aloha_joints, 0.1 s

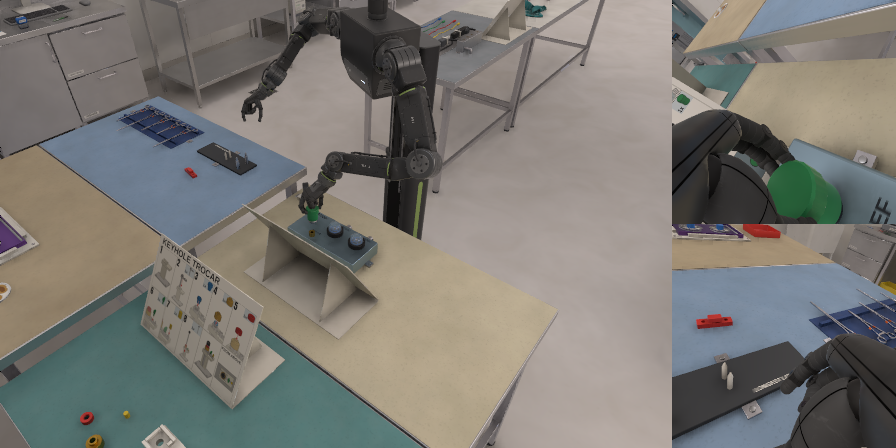R joints -2 80 -35 119 15 -34 108, 439 -331 221, 22 41 -88, 88 -47 0, 32, tips 13 8 104, 13 70 105, 5 37 62, -8 34 55, -18 33 50. L joints -1 45 -44 117 -2 -60 59, 377 186 108, 0 0 -100, -100 2 0, 39, tips 13 -14 104, 20 -66 105, 5 -65 105, -9 -35 47, -18 -35 43. Torso joints 922. Base. Camera 799 1450 1154, -29 -71 -64, -92 39 -2
[-0.021, 0.779, -0.773, 2.039, -0.031, -1.050, 1.035, 0.48, 0.013, -0.014, 0.104, 0.020, -0.066, 0.105, 0.005, -0.065, 0.105, -0.009, -0.035, 0.047, -0.018, -0.035, 0.043, -0.027, 1.388, -0.612, 2.075, 0.254, -0.599, 1.888, 0.40, 0.013, 0.008, 0.104, 0.013, 0.070, 0.105, 0.005, 0.037, 0.062, -0.008, 0.034, 0.055, -0.018, 0.033, 0.050, 0.922, 0.000, 0.000, 0.000]

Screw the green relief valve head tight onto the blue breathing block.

[-0.045, 0.724, -0.752, 2.029, -0.099, -1.121, 1.100, 0.30, 0.013, -0.036, 0.099, 0.019, -0.054, 0.103, 0.005, -0.054, 0.103, -0.009, -0.035, 0.047, -0.018, -0.035, 0.043, -0.027, 1.388, -0.612, 2.075, 0.254, -0.599, 1.888, 0.40, 0.013, 0.008, 0.104, 0.013, 0.071, 0.105, 0.005, 0.037, 0.062, -0.008, 0.034, 0.055, -0.018, 0.033, 0.049, 0.922, 0.000, 0.000, 0.000]
